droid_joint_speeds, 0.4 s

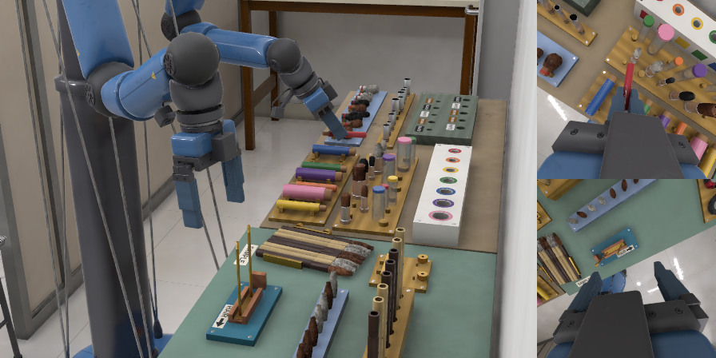R joints 23 19 99 3 -112 -22, 520 -390 200, 12 0 -99, 0 -100 0, 94. L joints -7 -26 118 -26 -69 53, 363 276 83, 42 37 -83, 66 -75 0, 12. Torso joints 832. Base. Camera 1201 -1242 704, -52 76 -39, 83 56 -2

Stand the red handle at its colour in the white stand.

[0.00, 0.00, 0.00, 0.00, 0.00, 0.00, 0.00, 0.20, 0.46, -0.08, 0.12, -0.69, 0.21, 1.00, 0.000, 0.000, 0.000, 0.000]
